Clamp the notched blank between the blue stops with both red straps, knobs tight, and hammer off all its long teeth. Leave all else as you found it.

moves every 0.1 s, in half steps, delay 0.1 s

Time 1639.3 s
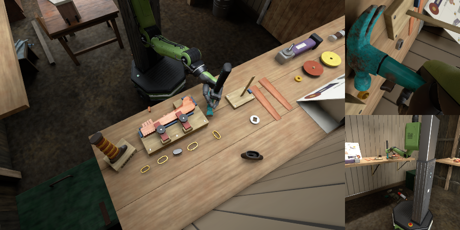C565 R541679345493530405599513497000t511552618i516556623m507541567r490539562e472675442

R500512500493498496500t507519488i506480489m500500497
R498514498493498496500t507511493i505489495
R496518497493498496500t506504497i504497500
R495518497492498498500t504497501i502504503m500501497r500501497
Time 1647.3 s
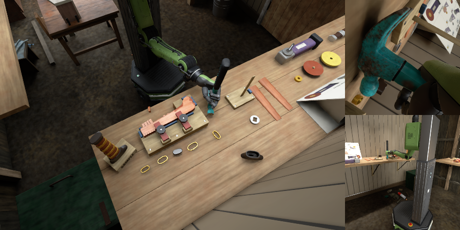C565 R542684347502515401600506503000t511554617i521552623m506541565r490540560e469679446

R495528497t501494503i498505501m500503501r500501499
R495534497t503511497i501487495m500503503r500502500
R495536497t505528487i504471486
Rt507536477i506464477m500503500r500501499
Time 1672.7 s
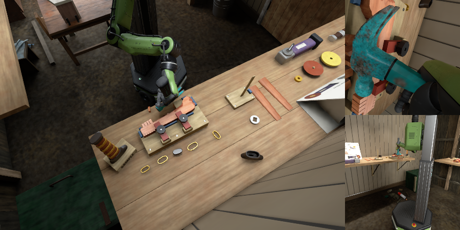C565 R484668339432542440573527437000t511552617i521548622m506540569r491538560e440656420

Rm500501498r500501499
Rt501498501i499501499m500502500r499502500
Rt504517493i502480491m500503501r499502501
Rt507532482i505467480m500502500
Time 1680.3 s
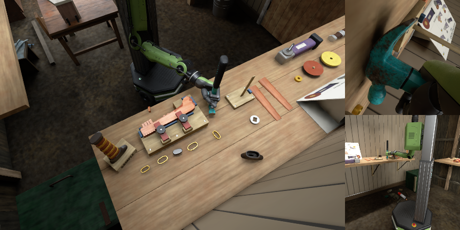C565 R544687348511515402599504511000t511554617i522545620m507540566r490539559e459677438

Rt500489504i496515506m500501497r500501497
Rt500491504i497512505m500503500r500501498
R499508497t501491503i500508502m500502501r500501499
R504500495497500501500t500484503i499509501m500503504r500501503
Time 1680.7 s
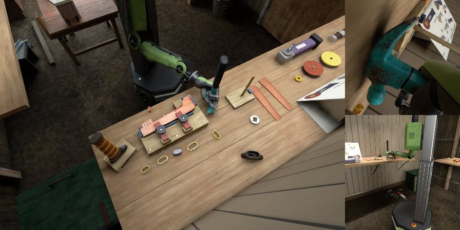C565 R543687348511515402599505511000t511544621i520560627m507539565r490539558e458678438

R505496493t501485502i498505500m500504507r501500504
Rt501479502i498511500m500503506r500502505
R502494496t502479501i497516499m499502505r500501504
Rm499502503
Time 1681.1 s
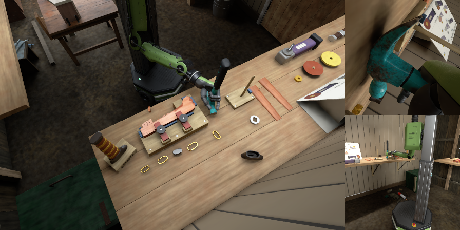C565 R544687348511515402599506512017t512524623i518570627m507542571r490540564e459678438

Ri498508499m499502503r500500502
Rt501497500m500503503
hold
hold
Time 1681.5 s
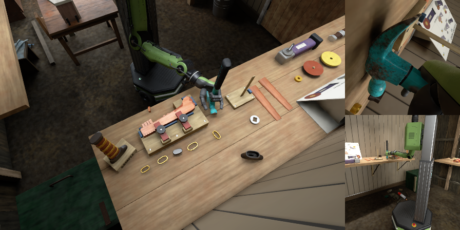C565 R544686347511514402599506512035t514512624i516582626m506544575r490540567e459677438

Rt501500501i499500500
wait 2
Rm500500499
Rr500500499
hold
Rm500499499
R501502503m500499498
hold
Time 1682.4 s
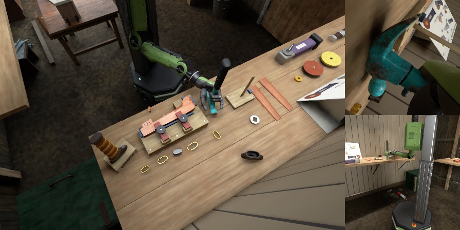C565 R544686347511514402599506512036t515512625i515582626m506544575r490540567e459677438

hold
Rr501500499
hold
hold
Rt501501500r499500500
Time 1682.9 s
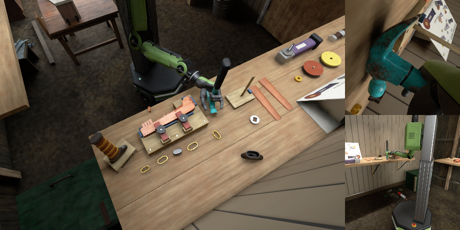C565 R544687347511514402599505512036t515512625i515582626m506543574r491540566e459677438

Rt519510500i501510499m500500508r499500502
Rt545532492i504534492m498512533r499502521
Rt552554475i507549481m497556550r496532550
Rt531567459i509545476m498599524r493584541
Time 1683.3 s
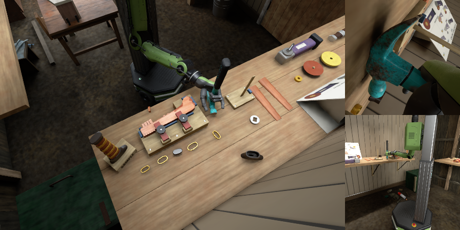C565 R544687348511515402599506512031t549531622i517605622m505548599r490540581e459678438

Rt497563455i507524484m500593491r493599506
Rt485543469i504509492r497564485
Ri502501499m501516487r500518491
Rt489508498i501482512m501492507r501500500
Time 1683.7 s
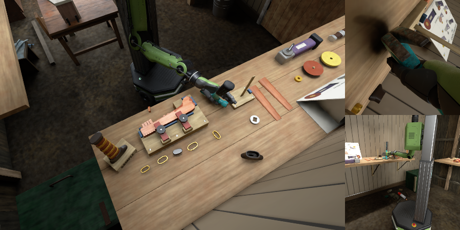C565 R544687347511514402599506512037t572592580i525640601m504648607r482636606e459678438

Rt488498508i498432515m501445523r502473514
Rt484484519i496407481m501401499r505421505
Rt473474521i496429449m501408454r506406464
Rt474480514i498472451m500449443r505437440
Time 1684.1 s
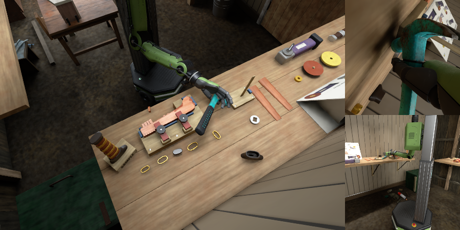C565 R544687347511514402599506512000t560584592i522556604m506567618r487577619e459678438

Rt479487508i500496473r502482451
Rt486496502i500500488m500499490
Rt491496501i500501489m500500494r500501495
Rt495498499i500501488m500500493
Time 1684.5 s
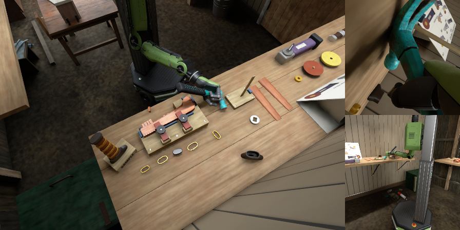C565 R545686347511514402599505512000t535565603i520541572m505539573r490538560e459677438

Rt498498498i501502488m500500492r500500499
Rt500500497i501502487m500501491
Rt498500499m501501491
Rt498500499i501503487m501501490r501498500
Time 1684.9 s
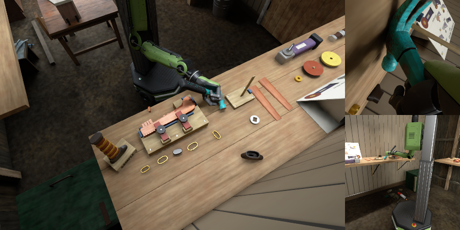C565 R544686348511515402599504512000t535562601i520541571m505539571r489539558e459677438

Rt498501499i502504486m501501490
Rt498502499m501502489
Rt498503500i502505487m501502488
Rt499504500i502505486r501498501
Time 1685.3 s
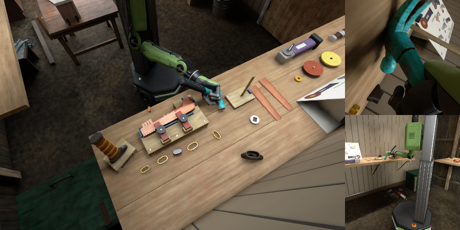C565 R544686348511515402599503512000t535560601i520540569m505539570r490539558e459678438

Rt499505499m501503488
Rm501503487
Rt499505499i501505486m501504487
Rt499505499m501504487r501497501
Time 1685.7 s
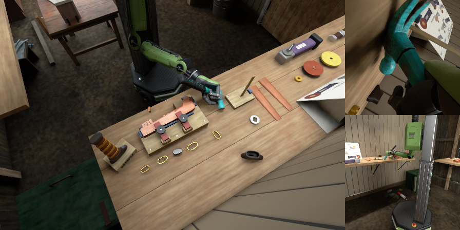C565 R544686349511515402599503512000t536561603i521540568m505538569r490538558e459678438

Rt499506498i501505486m501504486
Rt499507497i501505486r501497502
Rt499508496
Rt498508496i501505486m501504486
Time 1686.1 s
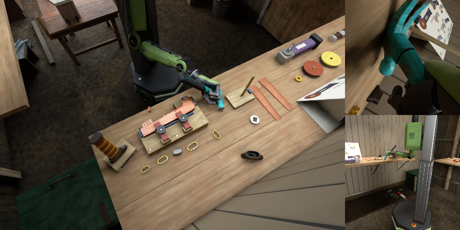C565 R544686349511516402599503512000t537561604i520540568m505538568r490538558e458678438

Rt498509495
Rt498510494i501505485
Rt498510494
Rt498510494m501504486
Rt498510494
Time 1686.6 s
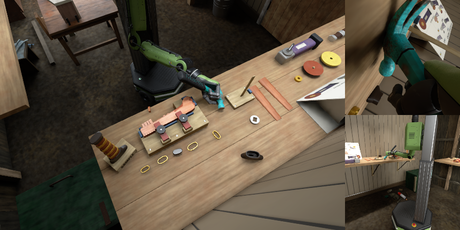C565 R544686350512516402599503512000t538563603i520539567m505538568r490538559e458678438

Rt498510494m502504486
Rt497510493
Rr501497501
hold
Rt497510494
Rm502504486r502497501
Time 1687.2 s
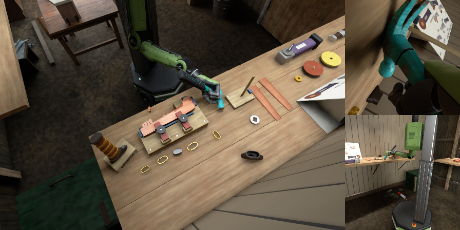C565 R544686350512516402599502512000t538565601i520539567m505538567r490538559e458678438

hold
hold
Rr502496501
Rm501504485
Rt496509494
hold
hold
Rr502496502
hold
Ri502506486
Rt496509495
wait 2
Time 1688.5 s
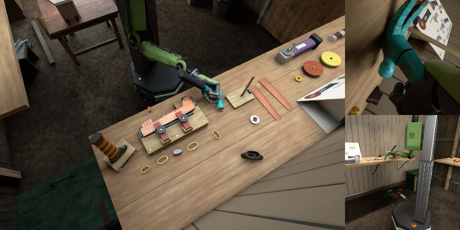C565 R544686350512516402599502512000t537565601i520539567m506538567r490538559e458678438

hold
Ri502506487
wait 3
Ri501506487
Rr503496503
hold
hold
Rt497509495
hold
Rr501496500
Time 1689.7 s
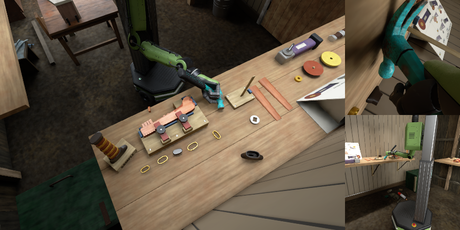C565 R544686350512516402599502512000t537566602i520539567m505538567r492536563e458678438

Rr501497498
Rt497508494m501504486r501498497
Rr500500496
Rm502505486r499501495
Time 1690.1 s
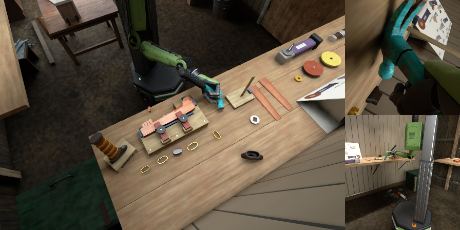C565 R544685350512516402599502512000t536566601i520539566m505538567r493533564e458678438

hold
Rt497507496r499502495
Ri501506489r499502495
Rt497506496m501505486r499502495
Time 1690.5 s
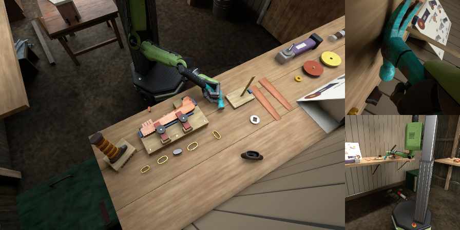C565 R545685350512516402599502512000t536566601i520539566m506539566r491534562e458678438

Ri502507489r499503495
Rt498506496m501505487r499503495
Rr499503495
Rt498505497r499503495
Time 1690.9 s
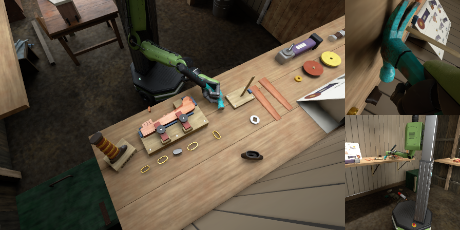C565 R544685350512516402599502512000t535567600i520540565m505539565r490536560e458678438

Rm502505487r500503495
Ri502507490
Rt498505498r500502497
hold
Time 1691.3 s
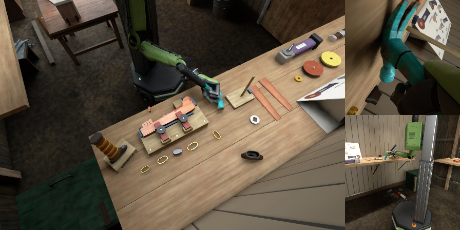C565 R544685350512516402599502512000t535566601i520540565m505539565r490540555e458678438

Rt498504498
Rr501497503
Rr501497504
Rr500499502
Rm502505488r500499502
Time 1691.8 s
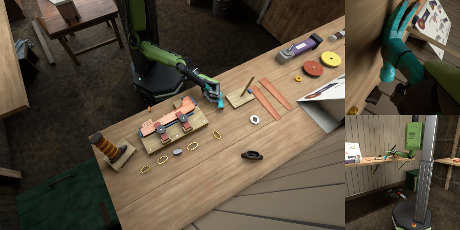C565 R544685350512516402599502512000t535566602i521540565m505539565r490540557e458678438

Ri501507491r500499502
Rr501498502
hold
Rr501498501
hold
Rt498504498r500499500
Rr500499499
Rm503505488
Rr500500498
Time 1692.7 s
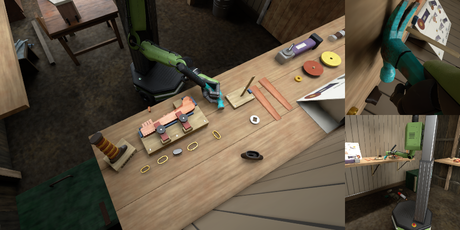C565 R544685350512516402599502512000t535566602i520540566m505539565r490537560e458678438

hold
Rt498504498m502505488r500500498
hold
Rt498503498r500500497
hold
Rm501505488
